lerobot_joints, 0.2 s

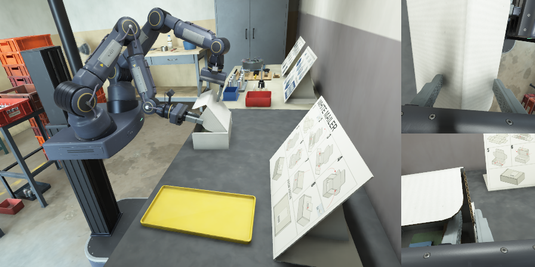R joints -63 73 -35 128 44 -59 17, 490 -68 138, 95 -11 -29, -13 -99 -3, 20. L joints -20 54 -4 64 -12 84 -72, 520 64 194, -29 2 -96, -95 9 29, 80. Torso joints 574. Base. Camera 609 -971 541, -12 88 -46, 99 9 -9
{"right_j1.pos": -62.7, "right_j2.pos": 72.6, "right_j3.pos": -34.7, "right_j4.pos": 127.8, "right_j5.pos": 44.5, "right_j6.pos": -59.2, "right_j7.pos": 16.7, "right_grip.pos": 18, "left_j1.pos": -19.9, "left_j2.pos": 54.2, "left_j3.pos": -3.6, "left_j4.pos": 64.4, "left_j5.pos": -11.7, "left_j6.pos": 84.3, "left_j7.pos": -71.6, "left_grip.pos": 73, "t1.pos": 574.2, "forward.pos": 0.0, "left.pos": 0.0, "turn_left.pos": 0.0}

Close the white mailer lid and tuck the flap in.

{"right_j1.pos": -63.9, "right_j2.pos": 71.6, "right_j3.pos": -34.6, "right_j4.pos": 130.3, "right_j5.pos": 43.8, "right_j6.pos": -60.1, "right_j7.pos": 16.8, "right_grip.pos": 18, "left_j1.pos": -19.7, "left_j2.pos": 55.0, "left_j3.pos": -3.6, "left_j4.pos": 63.6, "left_j5.pos": -11.5, "left_j6.pos": 84.3, "left_j7.pos": -71.4, "left_grip.pos": 73, "t1.pos": 574.3, "forward.pos": 0.0, "left.pos": 0.0, "turn_left.pos": 0.0}
